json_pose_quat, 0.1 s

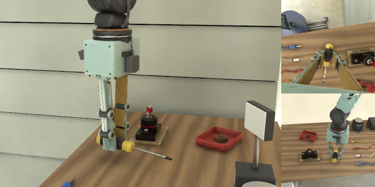R 562 -375 907, 0 0 -100, 96 -28 0, 32. Camera -237 -620 1234, 94 21 -25, 22 -98 0
{"arm": {"position": [0.562, -0.375, 0.907], "rotation": [0.002, 0.801, 0.599, 0.001], "gripper": 0.032}}

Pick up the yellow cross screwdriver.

{"arm": {"position": [0.569, -0.369, 0.955], "rotation": [-0.001, 0.791, 0.611, 0.003], "gripper": 0.026}}
